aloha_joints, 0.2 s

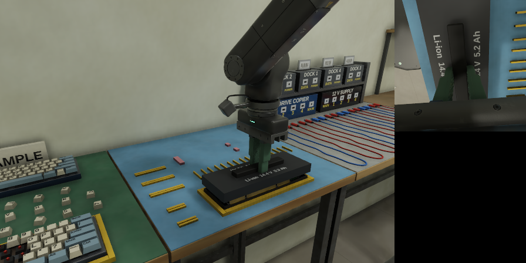R joints -14 25 109 0 46 -76, 426 22 57, 0 0 -100, 100 -1 0, 19. Torso joints 429. Base. Camera 17 410 337, 82 -46 -34, -50 -87 -2
[-0.239, 0.443, 1.906, 0.000, 0.795, -1.326, 0.17, 0.429, 0.000, 0.000, 0.000]

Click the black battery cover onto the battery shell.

[-0.238, 0.457, 1.911, 0.000, 0.774, -1.327, 0.00, 0.429, 0.000, 0.000, -0.001]
